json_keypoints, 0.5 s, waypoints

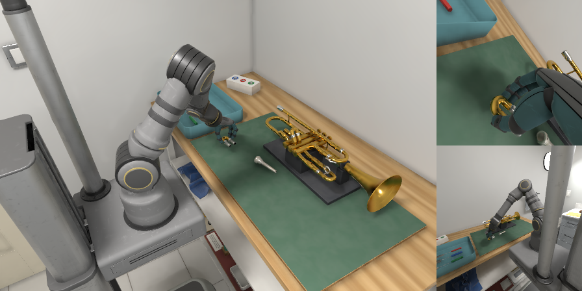R 414 220 62, 0 -1 -100, 99 13 0, 28, tips 13 18 104, 20 58 105, 5 59 105. Base. Camera -11 -626 747, 33 73 -60, 88 -47 -8
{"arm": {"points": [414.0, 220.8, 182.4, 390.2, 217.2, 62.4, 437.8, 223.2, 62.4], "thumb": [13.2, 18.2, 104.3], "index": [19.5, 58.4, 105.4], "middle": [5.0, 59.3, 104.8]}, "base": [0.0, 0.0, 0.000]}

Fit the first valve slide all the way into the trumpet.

{"arm": {"points": [422.4, 205.5, 208.3, 406.0, 202.8, 88.4, 438.7, 206.9, 88.3], "thumb": [13.6, 30.3, 101.3], "index": [18.9, 52.1, 104.2], "middle": [4.7, 52.9, 102.8]}, "base": [0.0, -0.1, 0.000]}
